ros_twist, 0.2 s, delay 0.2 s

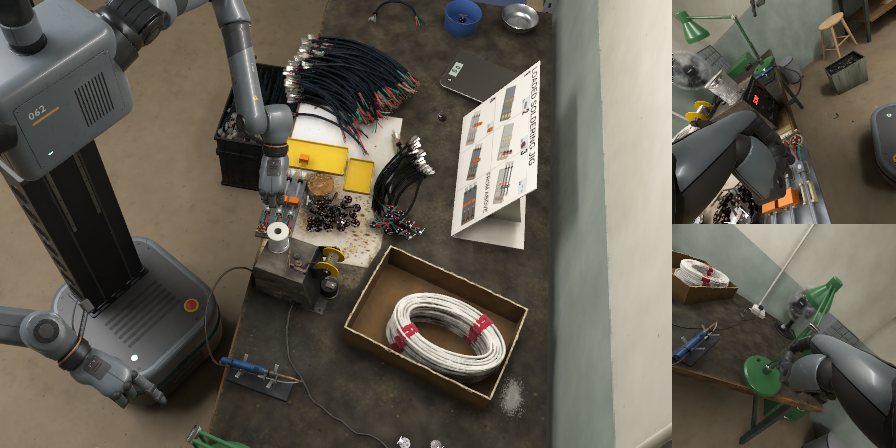R 519 -267 959, 27 5 -96, 94 19 27, 0, tips 35 77 94, 30 110 121, 6 40 64, -13 37 60. L 330 315 813, 0 0 -100, -64 77 0, 0, tips 23 -44 80, 24 -48 124, 6 -44 75, -13 -40 67. Base. Camera 1079 -409 2322, -32 44 -84, 76 64 4

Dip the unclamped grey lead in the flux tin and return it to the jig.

right_twist: {linear: {x: 0.000, y: 0.000, z: 0.000}, angular: {x: 0.00, y: 0.00, z: 0.00}}
right_gripper: {position: 0.000}
right_thumb: {thumb_x: 0.000, thumb_y: 0.000, thumb_z: 0.000}
right_index: {index_x: 0.000, index_y: 0.000, index_z: 0.000}
right_middle: {middle_x: 0.000, middle_y: 0.000, middle_z: 0.000}
right_ring: {ring_x: 0.000, ring_y: 0.000, ring_z: 0.000}
left_twist: {linear: {x: 0.000, y: 0.000, z: 0.000}, angular: {x: 0.00, y: 0.00, z: 0.00}}
left_gripper: {position: 0.010}
left_thumb: {thumb_x: -0.018, thumb_y: 0.101, thumb_z: 0.159}
left_index: {index_x: 0.013, index_y: -0.165, index_z: 0.013}
left_middle: {middle_x: 0.000, middle_y: 0.000, middle_z: 0.000}
left_ring: {ring_x: 0.000, ring_y: 0.000, ring_z: 0.000}
cmd_vel: {linear: {x: 0.000, y: 0.000}, angular: {z: 0.00}}
